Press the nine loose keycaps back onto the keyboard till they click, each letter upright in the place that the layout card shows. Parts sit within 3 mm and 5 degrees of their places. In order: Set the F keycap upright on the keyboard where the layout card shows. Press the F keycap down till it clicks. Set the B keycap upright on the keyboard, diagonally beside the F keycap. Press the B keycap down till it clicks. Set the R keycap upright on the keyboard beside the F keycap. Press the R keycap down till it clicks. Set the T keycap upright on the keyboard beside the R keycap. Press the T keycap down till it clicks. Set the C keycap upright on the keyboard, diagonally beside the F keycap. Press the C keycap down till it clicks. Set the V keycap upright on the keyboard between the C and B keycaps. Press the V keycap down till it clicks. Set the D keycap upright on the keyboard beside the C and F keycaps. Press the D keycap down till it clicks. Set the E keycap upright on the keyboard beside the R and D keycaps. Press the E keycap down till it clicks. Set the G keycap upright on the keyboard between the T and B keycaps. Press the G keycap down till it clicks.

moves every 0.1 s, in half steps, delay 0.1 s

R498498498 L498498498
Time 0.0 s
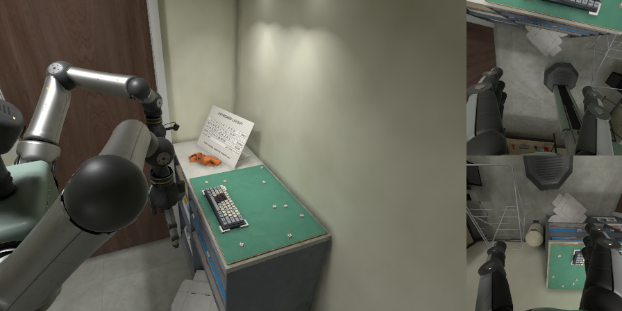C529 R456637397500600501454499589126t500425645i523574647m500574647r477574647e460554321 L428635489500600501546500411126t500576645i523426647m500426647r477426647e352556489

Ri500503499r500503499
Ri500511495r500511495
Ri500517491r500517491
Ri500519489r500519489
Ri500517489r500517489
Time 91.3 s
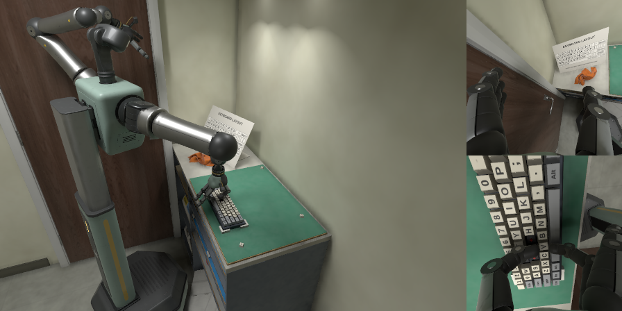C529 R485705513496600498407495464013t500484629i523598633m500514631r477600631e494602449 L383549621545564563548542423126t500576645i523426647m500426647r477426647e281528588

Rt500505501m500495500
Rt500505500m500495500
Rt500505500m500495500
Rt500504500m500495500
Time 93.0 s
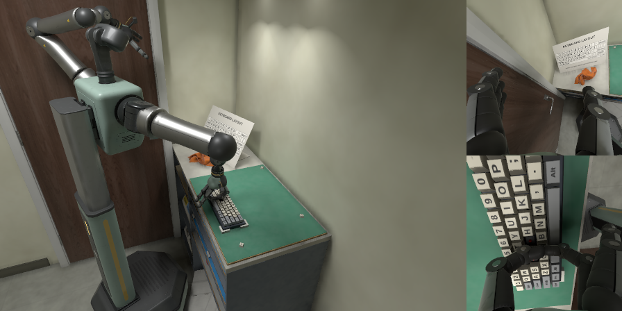C529 R485707513496600499407496464000t500492625i523593637m500506628r477593637e494603449 L382549621545564563548542423126t500576645i523426647m500426647r477426647e280528588

R506478496500504502500i500499500r500499500
R537464493502520504500t500499501i500502498m500500501r500502498
R567462485504536504500t500495501i500507495m500506500r500507495
R592472479508548503500t500492501i500510493m500510500r500510493
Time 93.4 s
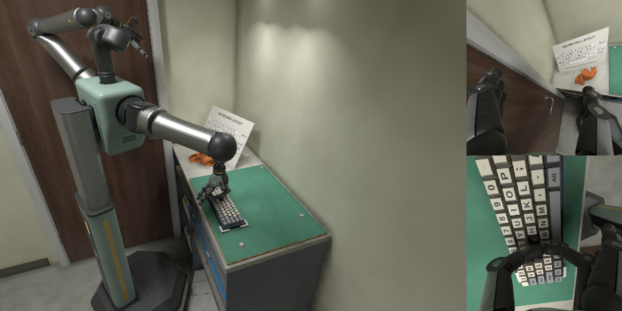C529 R491701512494600500404494474000t500491628i523593636m500506630r477593636e491600445 L383549621545564563548542423126t500576645i523426647m500426647r477426647e281528588

R602484478510552503500t500492501
R608492479510556503500
R608496479510556501500i500502498r500502498
R606500478510554499500 L498500500
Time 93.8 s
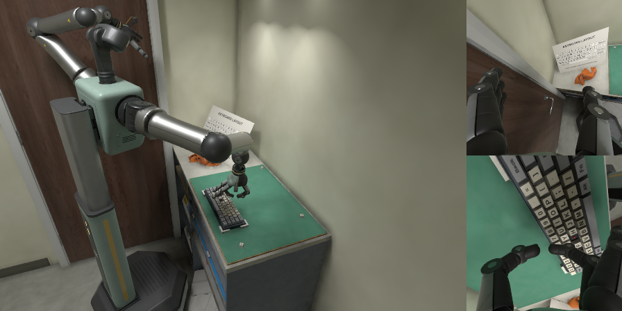C529 R513698508493599510401492513014t500483629i523602630m500515630r477602630e489598440 L383549621545564563548542423126t500576645i523426647m500426647r477426647e280528588

R608502479508556497500
R606504480508554497500
R602506480510554495500
R606506478509556493500
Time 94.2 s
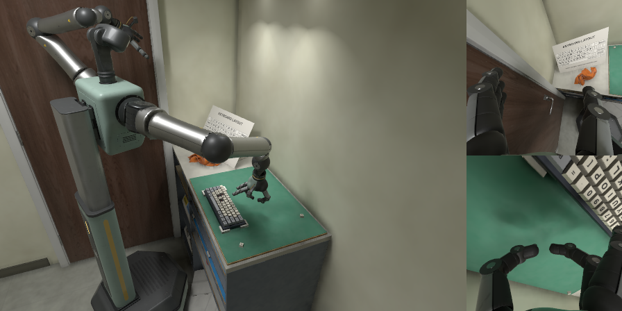C529 R537699503500598519415490552015t500483629i523603629m500515630r477603629e490599442 L383549621545564563548542423126t500576645i523426647m500426647r477426647e280528588

R606506480509554493500e514502525
R602510480509554493500
R604510480507554491500
R600514482505552490500
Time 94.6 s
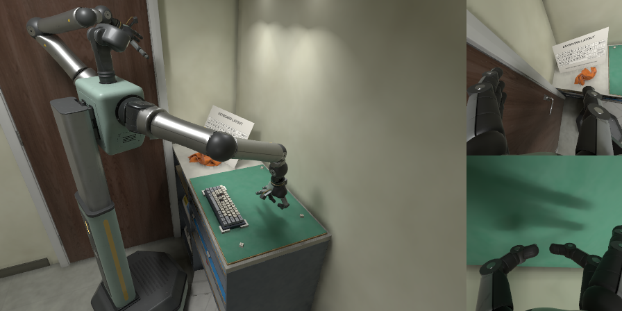C529 R561701499513596523444488582015t500482629i523603629m500515630r477603629e494602450 L383549621545564563548542423126t500576645i523426647m500426647r477426647e280528588

R593514485505548490500
R577514488503540490500
R557512490503530492500
R533510493500520496500
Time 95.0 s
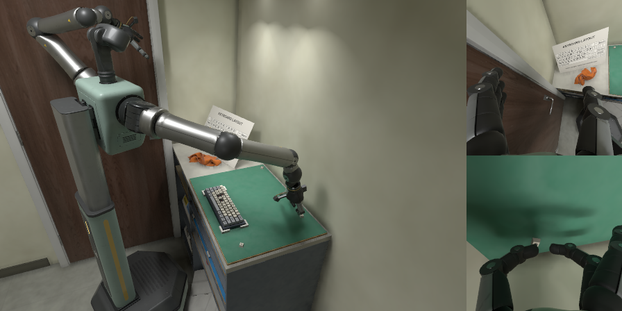C529 R581705496525595520474487596015t500482629i523603629m500515630r477603629e498607460 L383549621545564563548542423126t500576645i523426647m500426647r477426647e280528588

R514506497500510496500
R504502500
hold
R498498500500500500500
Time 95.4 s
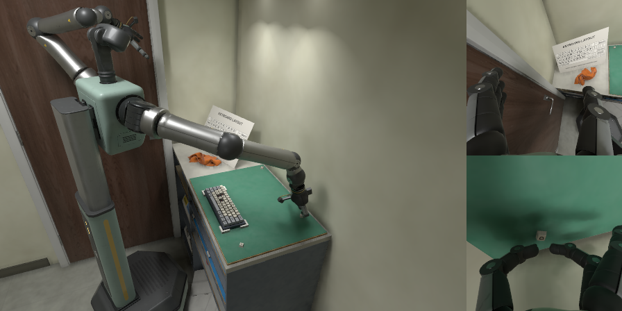C529 R585706495528594519480487597015t500482629i523603629m500515630r477603629e498608462 L383549621545564563548542423126t500576645i523426647m500426647r477426647e280528588

hold
hold
hold
hold
R500508500498494502500t500499500m500501500
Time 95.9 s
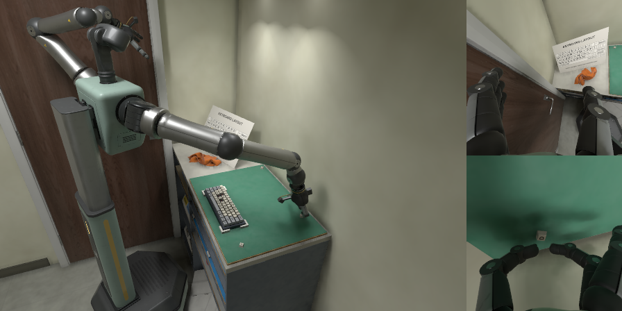C529 R585706495528594519480487597015t500482629i523603629m500515630r477603629e498608463 L383549621545564563548542423126t500576645i523426647m500426647r477426647e280528588

R502516500498490506500t500495500m500505500
R502520504498492506500
R500520502498494502500t500496500
R498516502
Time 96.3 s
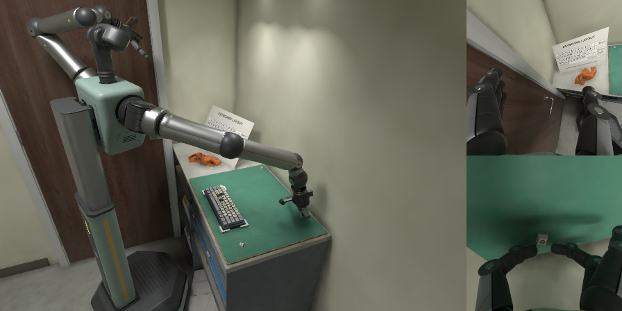C529 R585711495524595519475487596022t500479629i523603629m500519630r477603629e500612471 L383549621545564563548542423126t500576645i523426647m500426647r477426647e280528588

R498508498
R496504498
Rt500503500m500498500
R500498500t500506500m500495500
